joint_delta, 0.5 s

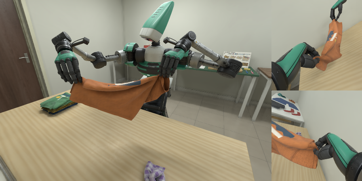R joints 89 31 -45 54 91 -73 -27, 687 -169 1132, 10 32 -94, 68 66 30, 0, tips 17 43 122, 21 59 125, 4 57 125, -12 53 122, -28 55 110. L joints 74 64 -40 131 67 -75 48, 471 140 1131, 23 -22 -95, -92 25 -29, 0, tips 15 -47 121, 21 -59 126, 3 -55 124, -12 -52 122, -28 -54 109. Torso joints 243. Base. Camera 1058 230 1286, -86 -34 -38, -36 93 -1

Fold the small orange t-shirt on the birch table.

R499503499510499501506501t500512495i499489496m500496498r500501500l500500500 L498507504504504503500500t502490495i500510496m500504498r500500500l500500500 B525457594
